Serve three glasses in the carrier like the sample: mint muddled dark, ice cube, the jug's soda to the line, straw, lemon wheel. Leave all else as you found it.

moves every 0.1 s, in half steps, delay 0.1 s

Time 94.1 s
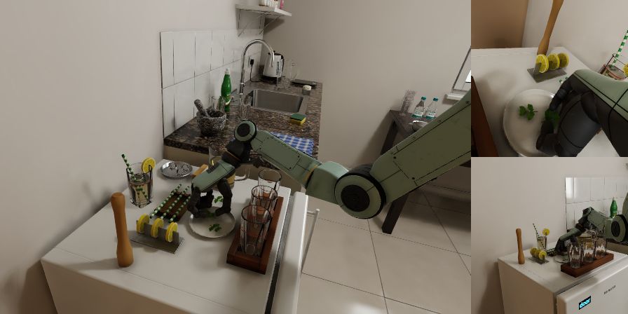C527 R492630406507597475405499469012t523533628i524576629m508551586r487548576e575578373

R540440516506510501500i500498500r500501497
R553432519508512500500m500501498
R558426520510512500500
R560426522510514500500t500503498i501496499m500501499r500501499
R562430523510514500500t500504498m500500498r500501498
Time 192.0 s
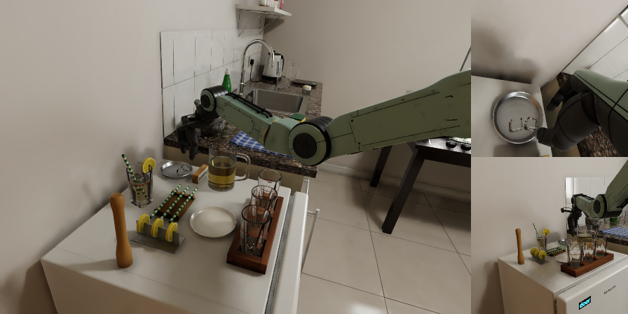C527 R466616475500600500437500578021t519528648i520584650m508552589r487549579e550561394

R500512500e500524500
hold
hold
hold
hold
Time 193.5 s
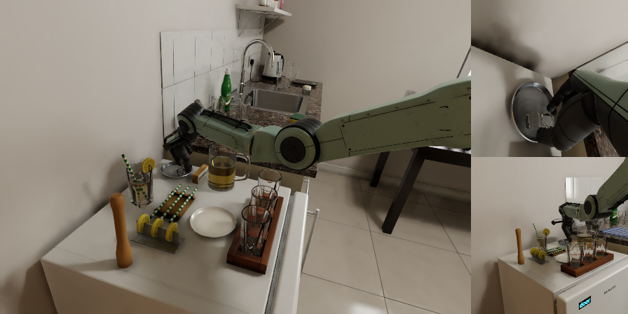C527 R462627471520597516437500577021t519528648i520584650m508552589r487549579e541561389

hold
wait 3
Rt500503500i500498500
Rt500506500i500495500
Rt500509500i501491500
Rt500511500i501490500
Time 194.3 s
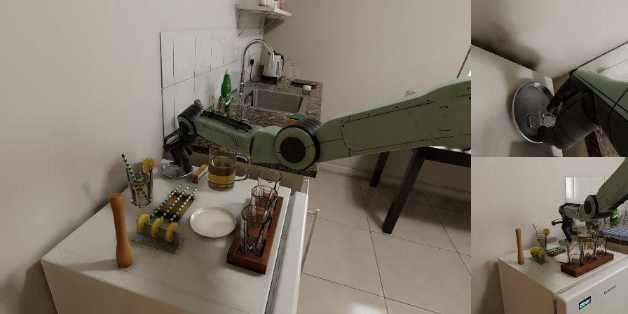C527 R462628471520597517437500577016t519532648i520582650m508552589r487549579e541561389

Rt500509500i501490500
Rt501503499i501497499m500500499
Rt501508497i501491497m500500496r500500497
Rt502513495i502487495r500500496
Ri502488496m500500496
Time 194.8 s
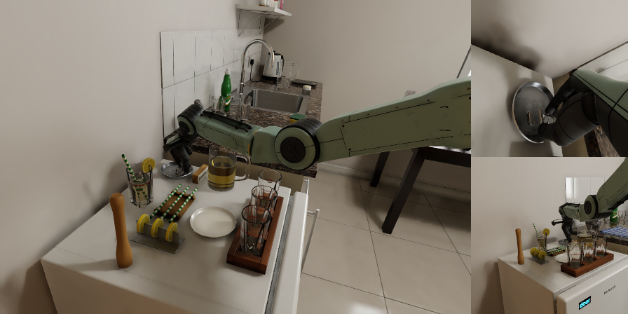C527 R462628471520597517437500577008t519537648i521576650m508552587r487549578e541561389

Rt501515496i502486496m500500496r500500497
Rm500500496r500500497
Rm500500496r500500497
R500490500t502514496m500500496r500500497
R500476500m500500496r500501497
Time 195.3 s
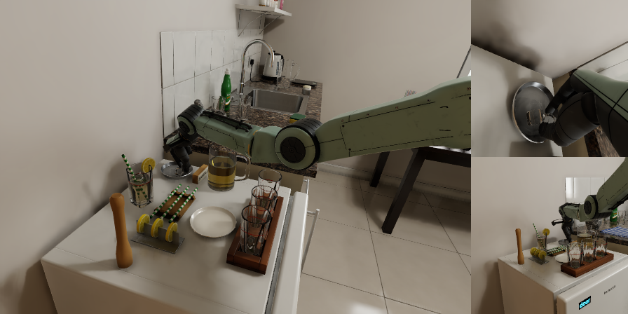C527 R462627471520597516437500577008t519537648i521576650m508552581r487549573e541561389

R500466500
R500466498m500501497r500501497
R500476500
R500490500
Rm500501499r499502499
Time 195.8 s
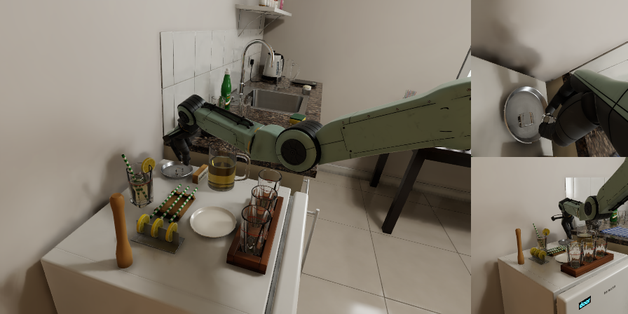C527 R462620471520597517437500577008t519537648i521576650m509553577r487550569e542562389

hold
R500498500
hold
hold
R502498500
hold
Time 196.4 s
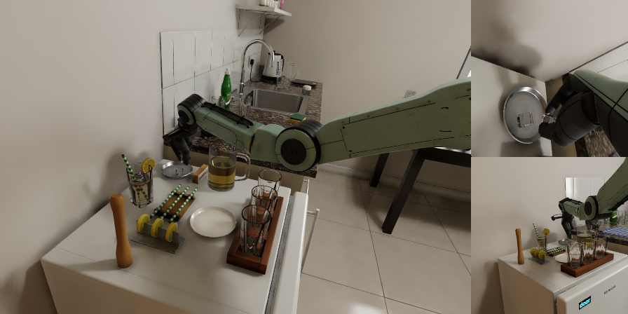C527 R462620471520597517437500577008t519537648i521576650m509554576r486552568e542562389

hold
hold
R500498500
R500492500e498490500
R500478500e498476500
R500464500e498462500
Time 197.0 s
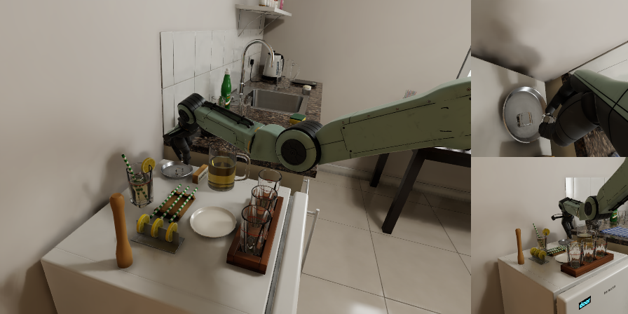C527 R462619471520597516437500577008t519537648i521576650m509554576r486552568e542561389

R500454500e498456500
R500446500e500456500
R500448500e500458500
R500456500e500458500
R500458500e500458500
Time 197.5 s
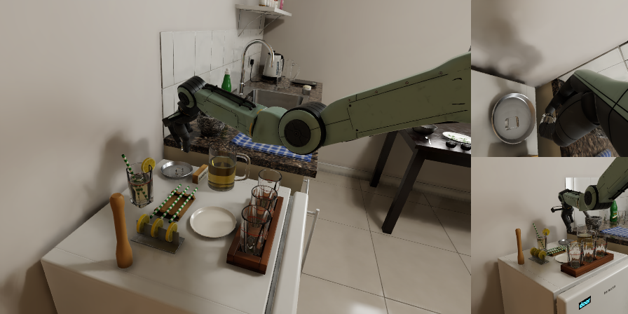C527 R462606471520597517437500577008t519537648i521576650m509554576r486552568e542550389

R500458500e500458500
R500458500e500458500
R500460498e500458500
R500460498e500458500
R502466500e500458500
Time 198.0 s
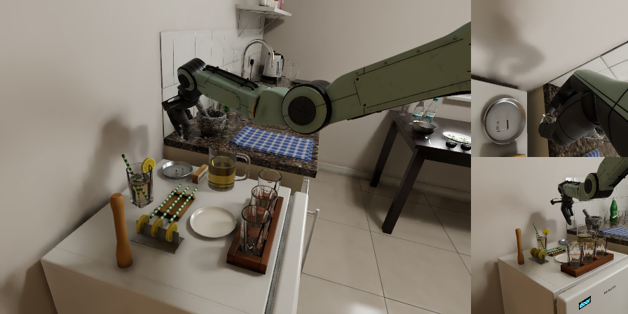C527 R462595471520597517437500577008t519537648i521576650m509554576r486552568e542539389

R500478500e500464502
R500492500e498484500
hold
hold
hold
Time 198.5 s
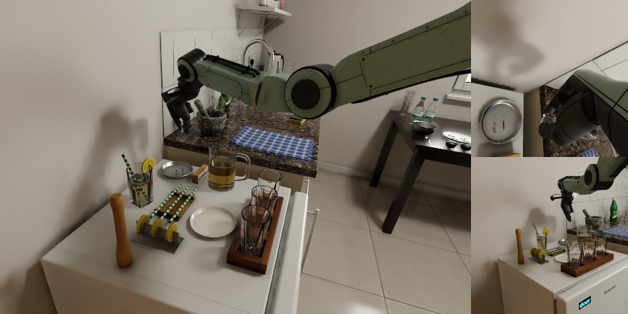C527 R462590471520597516437500577008t519537648i521576650m509554576r486552568e542532389

hold
R515496484498500500500
R530494469497500503500
R536494459
R541490454497500503500
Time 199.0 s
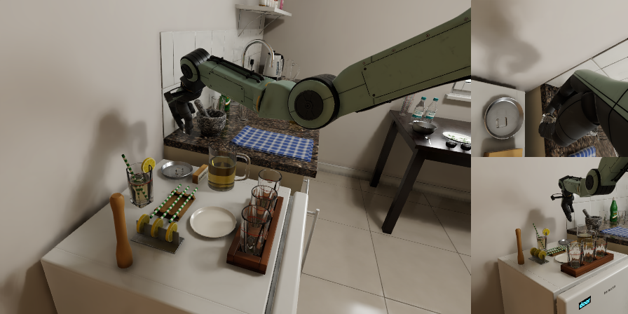C527 R465589468519597515437500577008t519537648i521576650m509554576r486552568e545538386

R547490451497502503500
R550492448497502503500
R555492441495500503500
R559492434495500505500
R564494429493500506500
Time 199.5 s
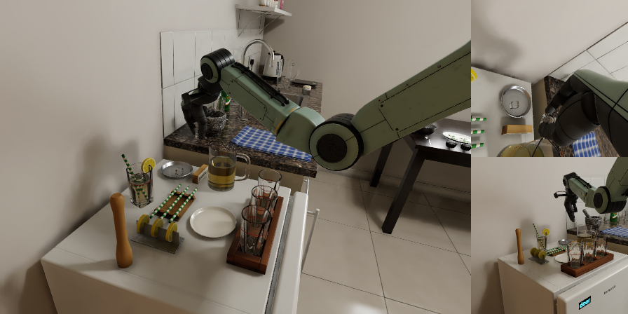C527 R478587454515598513437499578008t519537648i521576650m509554576r486552568e558555376

R566496426493500504500
R568498426493502504500
R568500426493502504500
R568504426493500504500
R567506424493500504500
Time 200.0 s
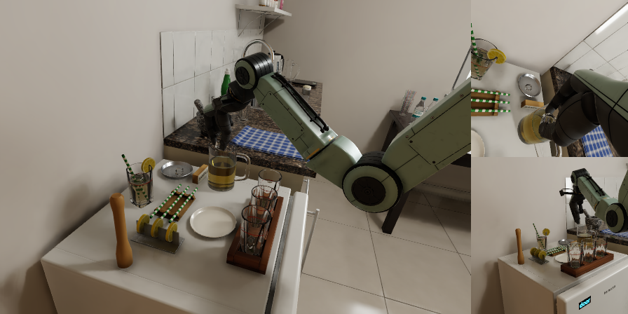C527 R496586434509599508437499578008t519537648i521576650m509554576r486552568e574568363

R567508424495500505500
R568508426495502505500
R568508426493502504500
R568510428493500504500
R563522431493500504500
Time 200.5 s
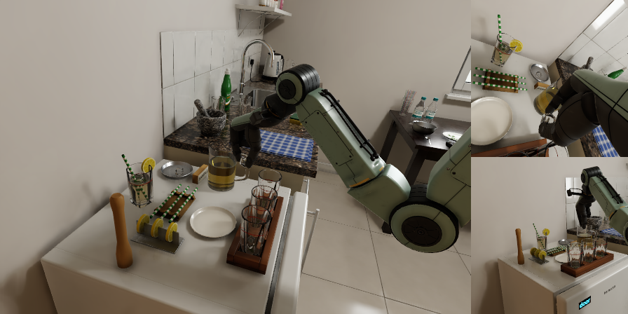C527 R514587413503600504438499578008t519537648i521576650m509554576r486552568e594577349

R556532439495500503500
R540540457497500503500
R521540475
R508526490
R502508498498500500500
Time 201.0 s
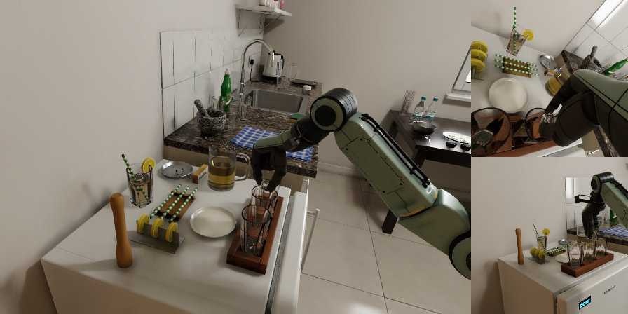C527 R527596399500600501438500578008t519537648i521576650m509554576r486552568e612578335

R500502500
hold
hold
hold
Rt501507498i501493498
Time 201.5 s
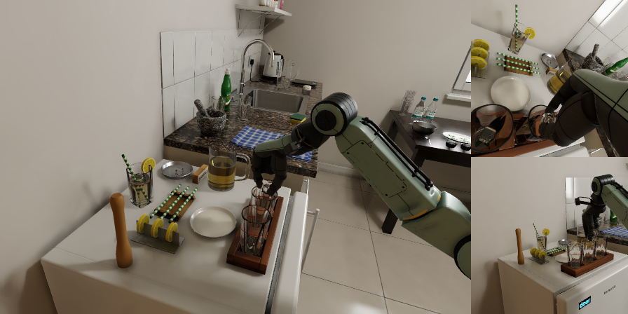C527 R527597399500600500438500578009t519537648i521576650m509554576r486552568e613578335

Rt500501500i500499500
Rt500499500i500501500
hold
Rt500499500i500501500
Rt500499500
Rt500494500i499505500m500499504r500498504
Rt500494500i499505500m500498508r501497507
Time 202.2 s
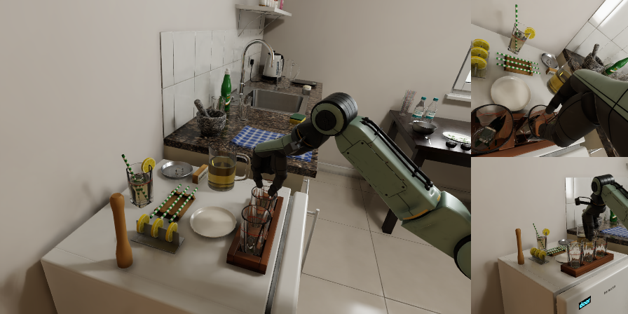C527 R527597399500600500438500578011t519536648i521578650m509554576r486552568e613578335

Rt500495500m500498509r501497508
Ri500502500m499499507r500499507
Rt501498500m499500506r500500505
Rm500500503r500500503
Rm500500503
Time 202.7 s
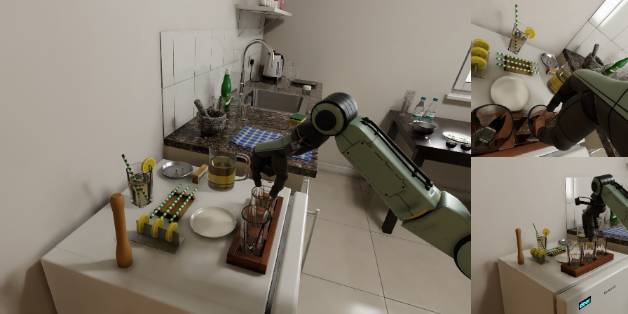C527 R527597399500600500438500578019t519529648i520584650m508552586r486549578e613578335

Rm500501502r500500501
R495490505500502500500
R487474513500506502500
R468466532499516504500
R446470555499526506500
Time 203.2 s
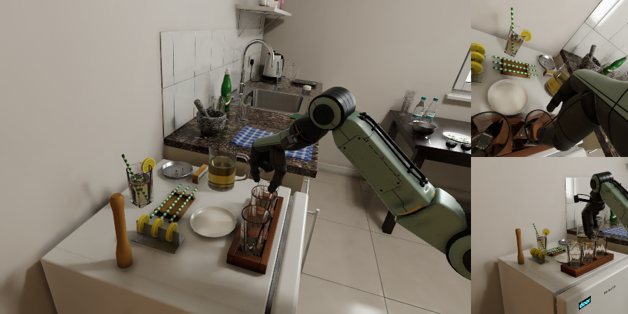C527 R525593401499600500441499581020t520528648i520584650m508552590r487549580e610579337

R431474570499534506500
R428478573498536509500
R428480573500536510500
R428484573500536510500
R428488571500536510500
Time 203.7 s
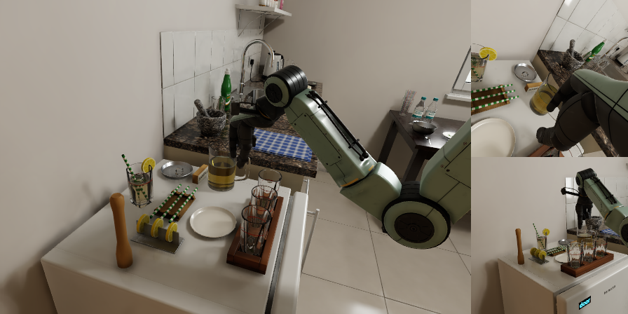C527 R506587421491600500470498595021t520528648i520584650m508552590r487549580e589575351

R426494574502536510500
R426502574502536510500
R426506574500536510500
R429508569500536508500
R436512563502532508500
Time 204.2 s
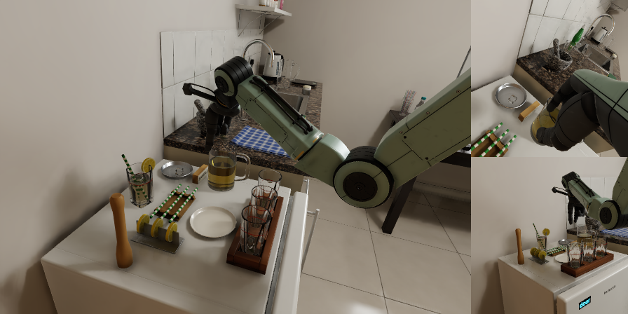C527 R485587441483599503505498600021t520528648i520584650m508552590r487549580e567565364

R443516558502528508500
R450516552502526508500
R453516547502524508500
R456516542502522508500
R461514537501518506500
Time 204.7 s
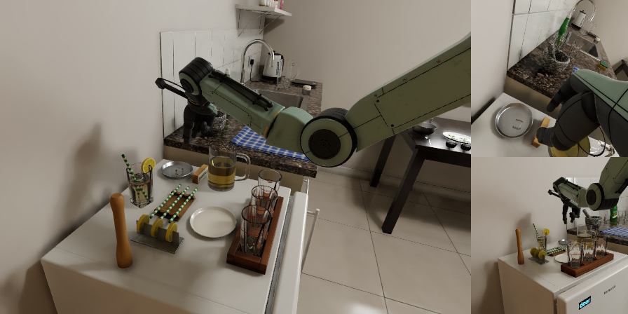C527 R470591456479597508530499595021t520528648i520584650m508552590r487549580e550550375

R466514532501516504500
R471512529499514504500
R483506516501508504500
R495502505
hold
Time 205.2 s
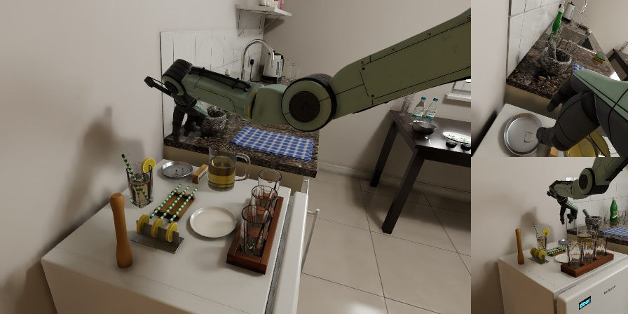C527 R462594463476597511542500591021t520528648i520584650m508552590r487549580e540535381

R502500500500500500500
hold
hold
R500508500e500510500
R500522498e500524500
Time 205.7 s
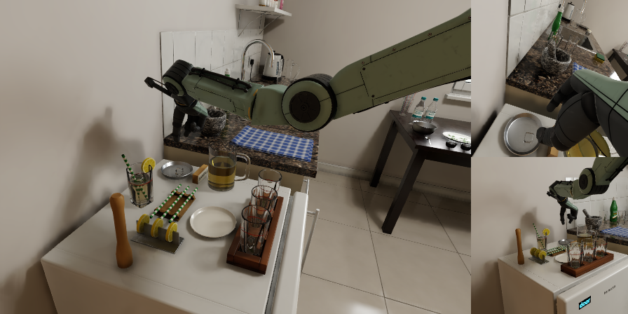C527 R463594463476597511542500591021t520528648i520584650m508552590r487549580e540536381

R500536498e500536500
R500548500e500540500
R500550500e500540500
R500544500e500538500
R500536500e500538500
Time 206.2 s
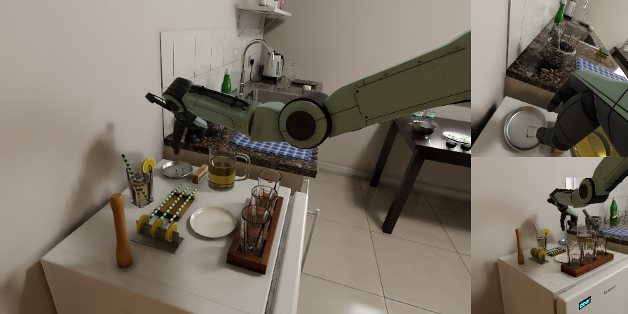C527 R463605463477597511542500591021t520528648i520584650m508552590r487549580e540545381

R500534500e500538500
R500536500e500538500
R500538500e500538500
R500538500e500538500
R500532500e500538500
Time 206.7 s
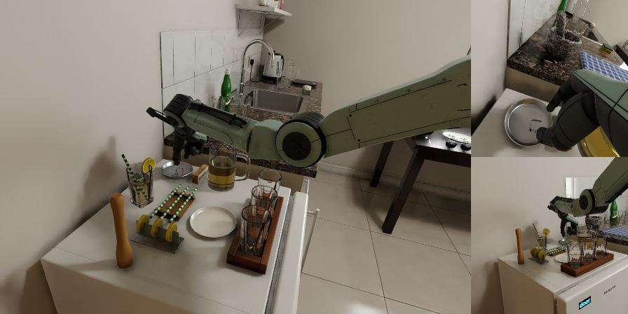C527 R463616463476597511542500591021t520528648i520584650m508552590r487549580e540555381

R500518500e500534500
hold
hold
hold
hold
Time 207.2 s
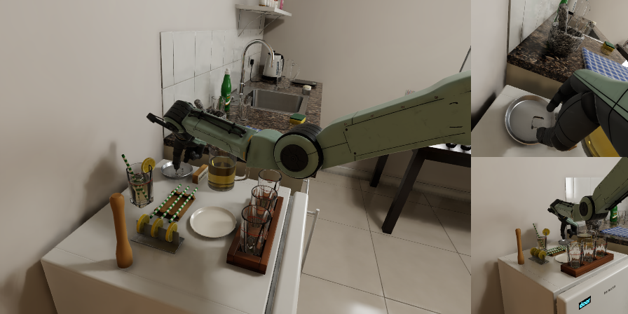C527 R463619463476597511542500591021t520528648i520584650m508552590r487549580e540561381

hold
R491508506500486500500
R484516512500474500500
R488524511500480500500
R495528503500492500500
R498528500
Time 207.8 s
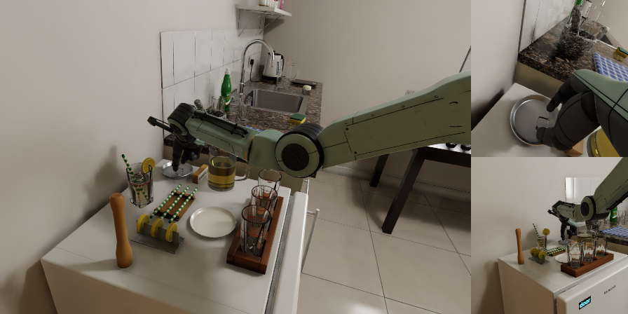C527 R460622465476597507530500595021t520528648i520584650m508552590r487549580e541561383

R500526498
R500516498
R500506500
hold
hold
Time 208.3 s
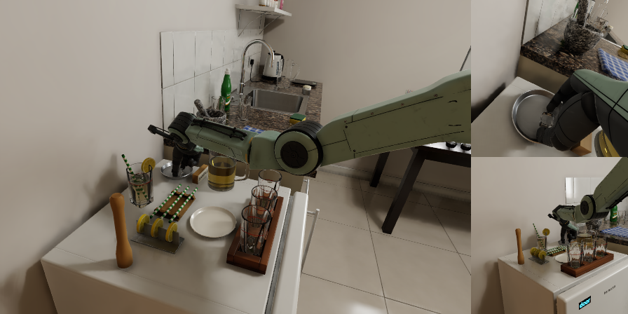C527 R460628465475597507529500596020t520528648i520584650m508552590r487549580e540560383

Rt500501500i500498500
Rt499504500i500495500
Rt500508500i501492500
Rt500510500i501490500
Rt500510500i500495500
Rt500499500i500499500
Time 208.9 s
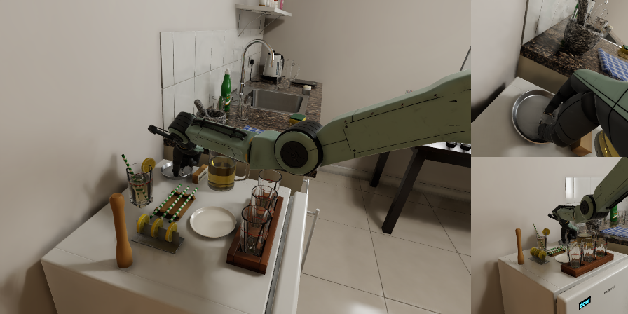C527 R460628465475597507529500596010t520535649i521576651m508553590r487549580e540560383

Rt500503499i501494498m500500499r500500499
Rt501508497i502487496m500499496r500500496
Rt501514496i502485495
Rm500500496r500500496
Rt501515496i502486496m500500496r500500497
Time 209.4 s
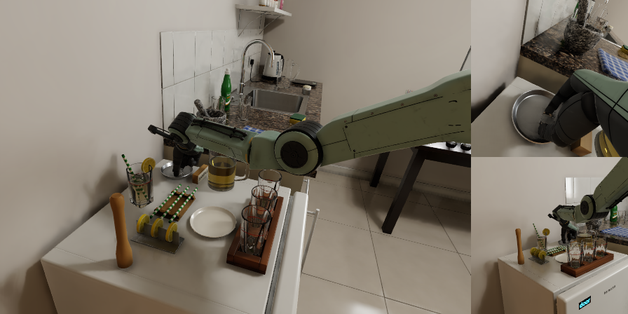C527 R460628465475597507529500596008t519536648i521574650m508552586r487549576e540561383

Rt502515496m500500496r500500497
R500496500m500500496r500500497
R500474498m500500496r500501497
R501452496500498500500
R507440486500496500500m500500496r500501497
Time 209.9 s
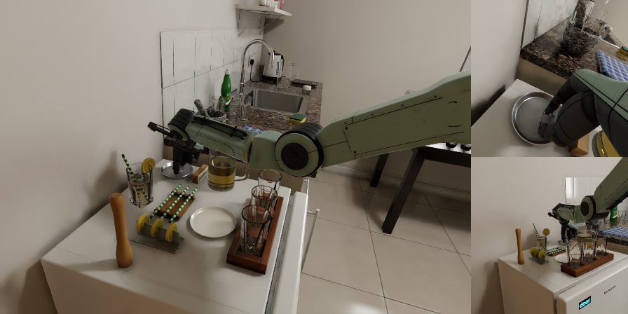C527 R460624465475597508529500596008t519536648i521574650m508552580r487549571e541561383

R512436479500494498500
R514428470499492496500m500501497r500501497
R517422466501490496500
R522422460501486496500
R531426456499482494500
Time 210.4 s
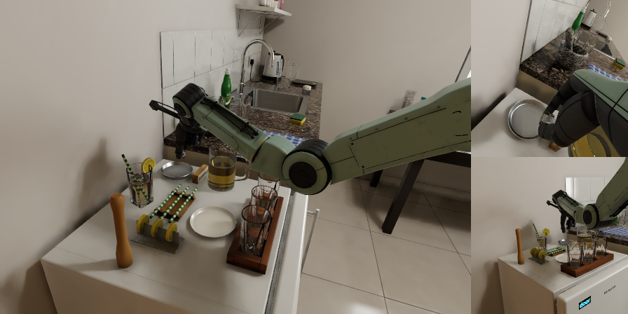C527 R464604457477597507522499598009t519536648i521574650m508553576r487551568e545569378

R543432454499480494500
R555446453500478492500
R565458453500474492500
R575470451500470490500
R585480451502468489500
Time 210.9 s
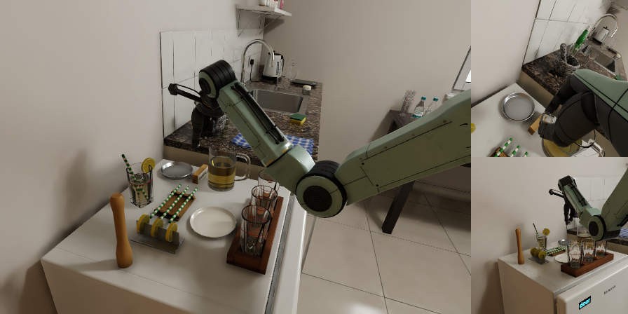C527 R478588444481598503500497600009t519536648i521574650m508553576r487551568e553579373

R591484447502466489500
R593484447499464488500
R591484447499464488500
R591486447499466488500
R594498453499466488500
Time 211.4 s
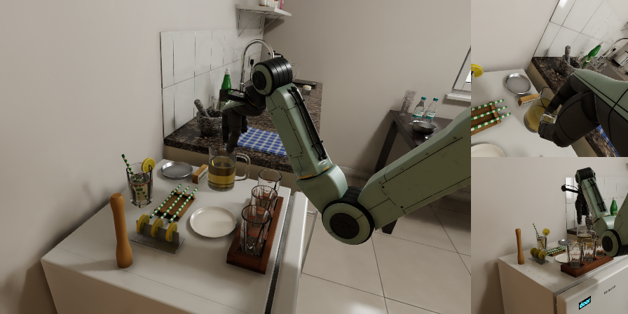C527 R504584429490599501467496594009t519536648i521574650m508553576r487551568e569590367

R595512459499466488500
R592534474500470490500
R584556492500474492500
R568560502498480492500
R549550501499488494500
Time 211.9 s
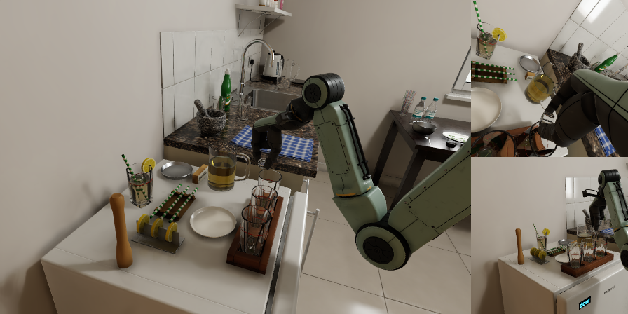C527 R528592422498600500442499581009t519536648i521574650m508553576r487551568e588599360

R527532502499494496500
hold
R500502500
R500500500500500500500
hold
Rt502514496i502488496m500501500r500501500
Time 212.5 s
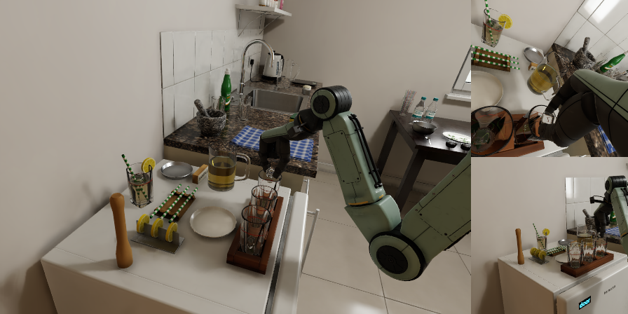C527 R533597422500600500438500579009t519536648i521574650m508553576r487551568e594601356

Rt501506499i501494499
Rt500499500i500501500m500499500r500499500
Rm500499500r500499500
Rt500499500
Rt500499500i500501500
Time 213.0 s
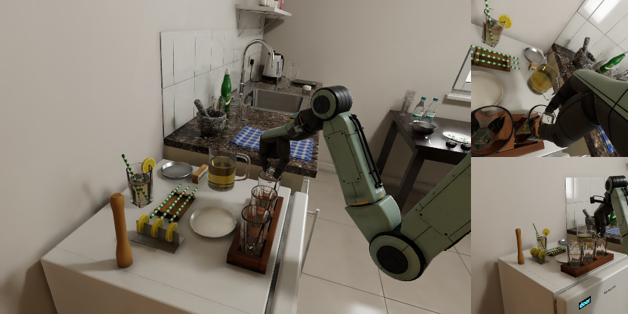C527 R534597422500600500438500579011t519534649i521576650m508553576r487550568e594601356

Rt500498500i500502500
Rt500495500i499506500m500500502r500499502
Ri499506500m500500505r500499506
Ri499505500m500501508r500497507
Rm500500507r500499507
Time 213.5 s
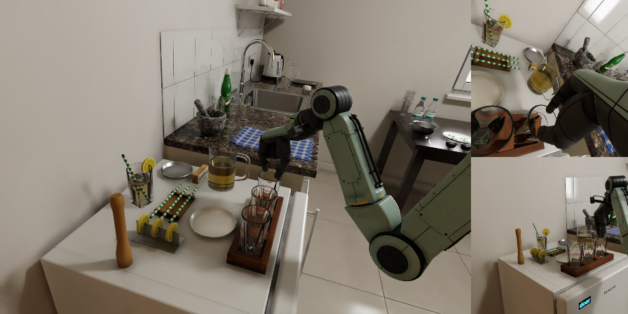C527 R534597422500600500438500579018t519530649i520581650m508553578r487549570e594601356

Rm500500505r500500506
hold
Rm500500503r500500503
hold
R500490500m499500503
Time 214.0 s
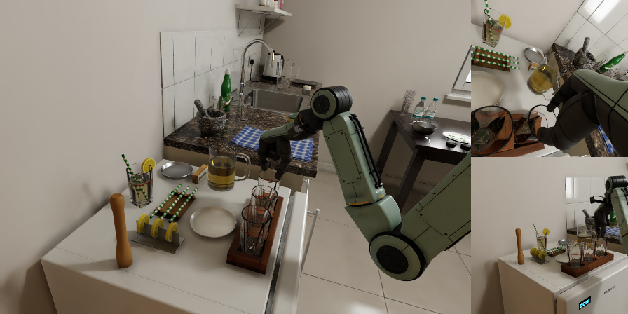C527 R534597422500600500438500579020t519529649i520584650m508553586r487549579e594601356

R500478500
R500480500m500500502
hold
Rm500500501
hold
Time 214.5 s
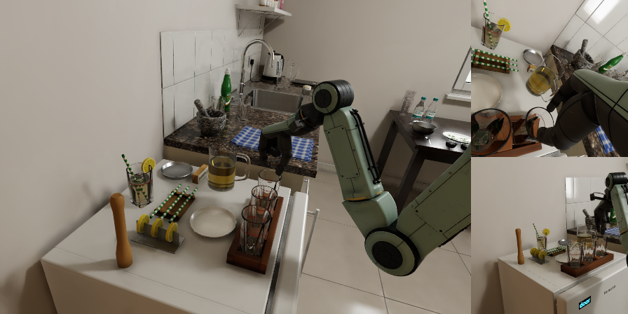C527 R534594422500600500438500579020t519529649i520584650m508552589r487548579e593601358

hold
Rt500497501i500503501m500500502
Rt500487502i500515502m499502518r500499509
Rt500474502i502528501m498523545r499502534
Rt501468499i504531499m497550555r497536561
Rt501471497i506525497m498561541r496568557
Rt500481497i506514498m499547517r498568532
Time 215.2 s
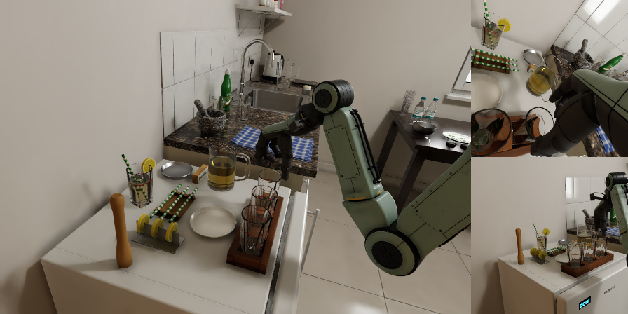C527 R534594422500600500438500579079t520501650i523614651m505584642r485562629e593601358

Ri504508498m500525502
Rm500515499r501520497
R500498500t500501500i500499500m500507499r500509498
R493492514498510511500t500501500i500502499m500504500r500506499
R486484532493522524500
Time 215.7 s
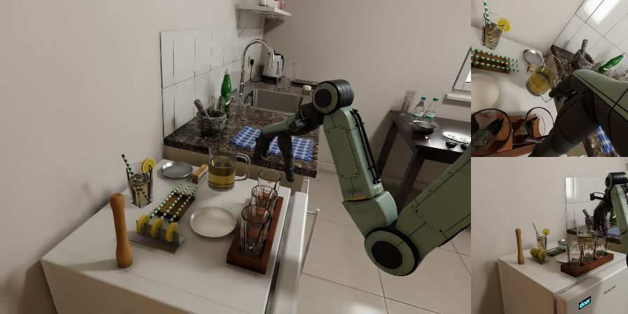C527 R533594423499600500439500579115t519488648i527620651m505624649r484624646e593601358

R483482545490530531500
R480484547491532535500
R479486545492534537500
R481490545492534537500
R479496545492534537500
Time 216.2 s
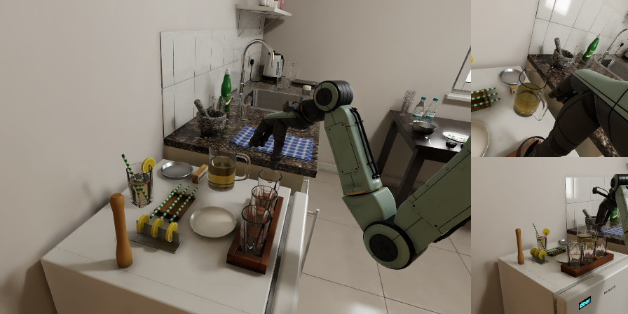C527 R527589435468595496466493594114t519488648i527619651m505624650r484625646e593600361

R479502545491534535500
R479506545491534535500
R479512544491534535500
R480514539493532534500
R481514535494530530500
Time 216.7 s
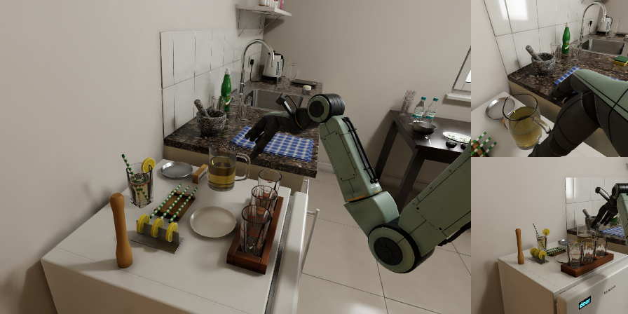C527 R519590448438579502500497600114t519488648i527619651m505624650r484625646e595601359

R486510521496520519500
R493506508498508509500
hold
hold
hold
hold
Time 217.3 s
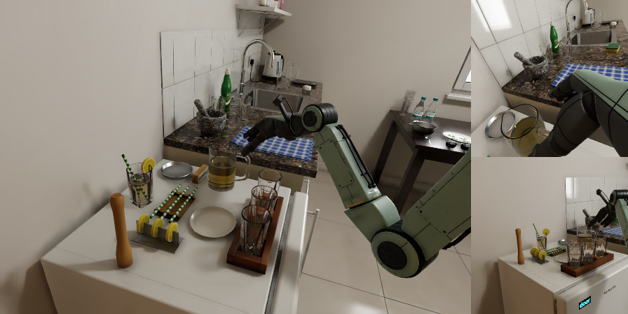C527 R517591452430571508512500599114t519488648i527619651m505624650r484625646e596601357

hold
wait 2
R484516503500498500500
R467534507500496500500
R459540507
R459542507
